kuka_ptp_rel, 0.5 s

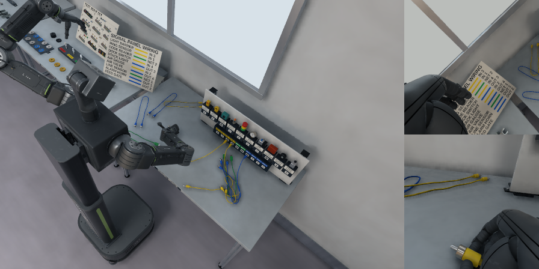R joints 56 20 -104 79 -5 -40 140, 544 22 -2, 17 56 -81, 97 -22 6, 3, tips 16 26 90, 15 46 92, 6 37 54, -8 33 49, -18 33 44. L joints 48 132 -14 105 130 -81 2, 289 445 587, 0 0 -100, -100 0 0, 81, tips 13 10 103, 18 -89 104, 3 -90 105, -11 -90 102, -24 -88 86. Torso joints 798. Base. Camera -246 -717 1390, 52 32 -79, 65 -75 13

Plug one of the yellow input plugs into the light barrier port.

R: GRIP(16.2)
R: SET_thumb({thumb_x -2.3, thumb_y -13.8, thumb_z 2.9})
R: SET_index({index_x -2.9, index_y 18.3, index_z 3.3})
R: SET_middle({middle_x 0.0, middle_y -0.5, middle_z 6.7})
R: SET_ring({ring_x 0.7, ring_y -0.1, ring_z 4.2})
R: SET_little({little_x -0.2, little_y 0.0, little_z 4.8})
L: PTP_REL {A1 0.05, A2 0.01, A3 -0.02, A4 0.02, A5 0.01, A6 -0.02, A7 0.00}
